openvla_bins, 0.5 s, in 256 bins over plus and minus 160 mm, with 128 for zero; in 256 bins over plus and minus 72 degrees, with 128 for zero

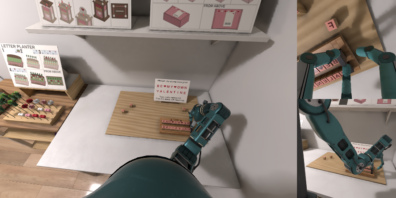R 294 153 729, 0 63 77, 42 70 -58, 37, tips 0 -24 152, 27 16 153, -22 13 153. Base. Camera 724, 0 -64 -76

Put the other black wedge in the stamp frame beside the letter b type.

127 131 132 128 128 128 38 128 128 128 128 128 128 128 128 128 128 128 128
